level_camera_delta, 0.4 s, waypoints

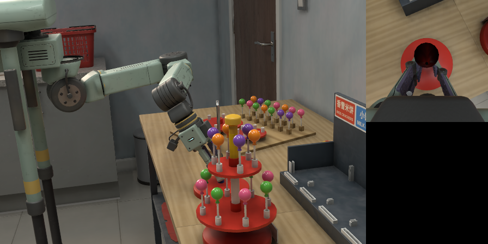R 67 491 1189, 49 86 -13, -26 0 -97, 24. Base. Camera 544, -2 28 96, 100 6 0

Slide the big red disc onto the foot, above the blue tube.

R497495501500500500511 B500500500
